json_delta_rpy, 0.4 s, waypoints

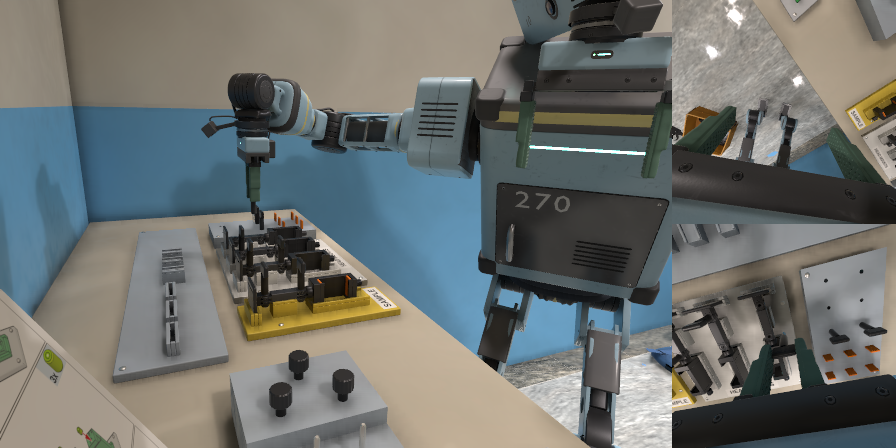R 286 -594 119, 0 -1 -100, -64 -77 1, 27. L 432 -4 250, 0 0 -100, 0 -100 0, 110. Base. Camera 969 -13 300, -84 -47 -27, -49 87 2

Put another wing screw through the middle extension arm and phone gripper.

{"right": {"position": {"x": 50.2, "y": 73.6, "z": -1.7}, "rotation": {"roll": 0.3, "pitch": -0.1, "yaw": 0.0}, "grip": 0.00}, "left": {"position": {"x": 0.2, "y": 0.1, "z": -0.4}}}
